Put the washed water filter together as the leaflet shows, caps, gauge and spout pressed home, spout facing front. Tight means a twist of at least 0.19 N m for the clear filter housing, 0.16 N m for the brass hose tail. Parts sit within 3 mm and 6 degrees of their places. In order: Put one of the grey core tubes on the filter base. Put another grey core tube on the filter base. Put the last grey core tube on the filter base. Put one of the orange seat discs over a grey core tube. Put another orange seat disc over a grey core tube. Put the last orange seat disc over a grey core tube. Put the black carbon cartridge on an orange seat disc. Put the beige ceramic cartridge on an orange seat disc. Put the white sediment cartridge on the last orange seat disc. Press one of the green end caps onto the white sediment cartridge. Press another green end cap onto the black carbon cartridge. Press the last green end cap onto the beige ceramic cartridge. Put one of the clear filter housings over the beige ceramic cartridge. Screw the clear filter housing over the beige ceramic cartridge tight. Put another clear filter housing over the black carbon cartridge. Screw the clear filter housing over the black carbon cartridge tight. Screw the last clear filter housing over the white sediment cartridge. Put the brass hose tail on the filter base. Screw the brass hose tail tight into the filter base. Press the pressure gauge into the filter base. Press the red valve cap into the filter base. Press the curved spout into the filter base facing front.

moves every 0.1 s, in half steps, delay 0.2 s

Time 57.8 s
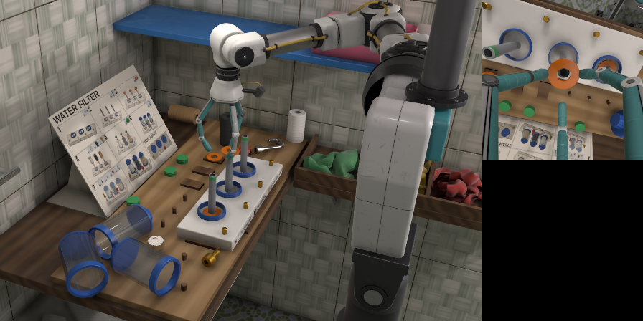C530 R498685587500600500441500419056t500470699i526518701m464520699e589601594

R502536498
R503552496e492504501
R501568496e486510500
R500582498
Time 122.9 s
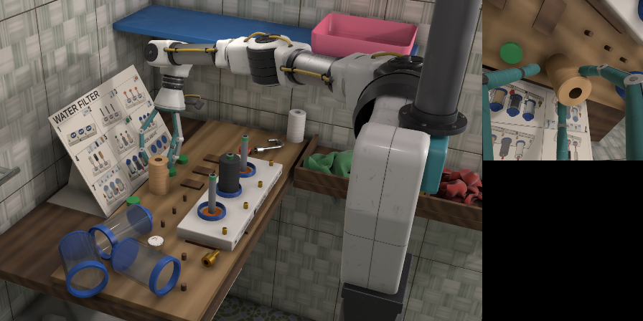C530 R455704601488594467468465412065t500455699i531516700m468518701e522611555

R524470485502508500500e579456554
R541456484500516500500e610446566
R551446485500524500500
R550430491500532500500
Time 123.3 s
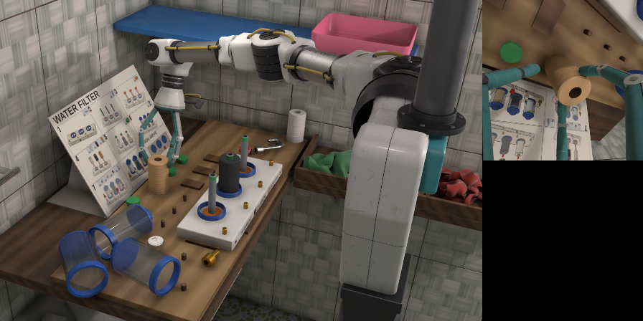C530 R456702600487594468466466412065t500455699i531516700m468517701e534605563

R551418497500540500500
R555410500500546500500
R559408500498548500500
R558410502498550502500
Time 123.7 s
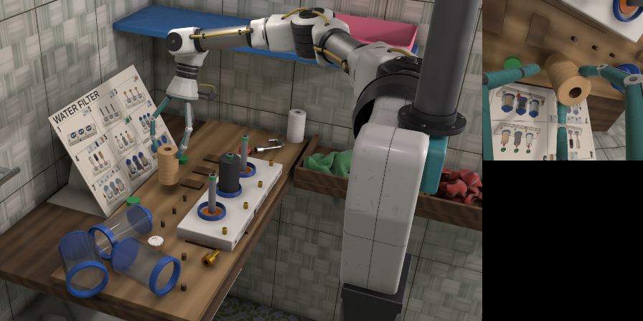C530 R464691600482594472449466421065t500455699i531516700m468517701e555596570

R558412504498550502500
R562420505500550500500e599480500
R566432506500550500500
R570446508500548500500
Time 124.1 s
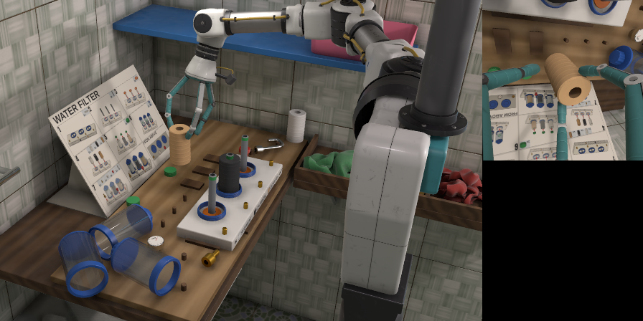C530 R474676602474594478429466439065t500455699i531516700m468517701e575592572

R574460509498548500500
R577468511498548500500
R579474510498550500500
R581478510500550500500
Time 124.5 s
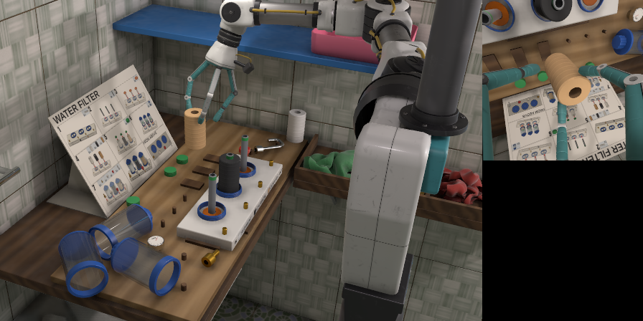C530 R485668604469594487414466462065t500455699i531516700m468517701e592593571

R581480510500550500500
R581480512500548500500
R579480512500548500500
R577486511500546500500
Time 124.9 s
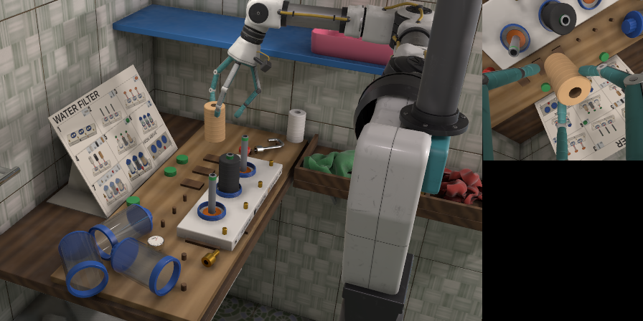C530 R498665607466594496407466489065t500455699i531516700m468517701e607597567

R573492511500542500500
R563500509500532500500
R551508507500522500500
R536508505500514500500
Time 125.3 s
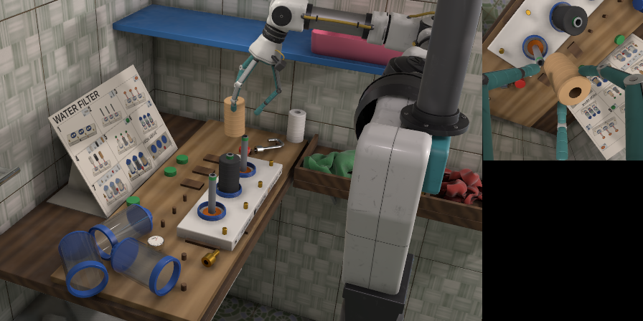C530 R511663610466594505407466514065t500455699i531516700m468517701e618600562

R522506503500508500500
R512500500
hold
hold
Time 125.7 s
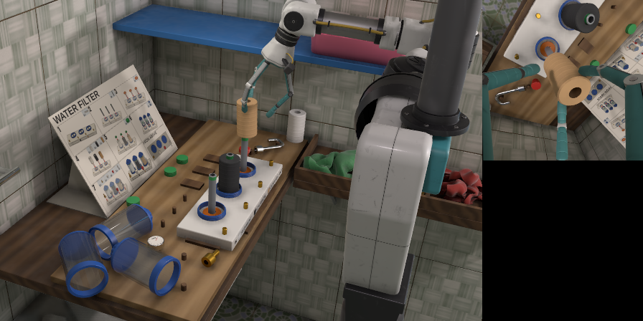C530 R517665612467594508409466522065t500455699i531516700m468517701e622601560

hold
R501496496
R496496497
R492498497
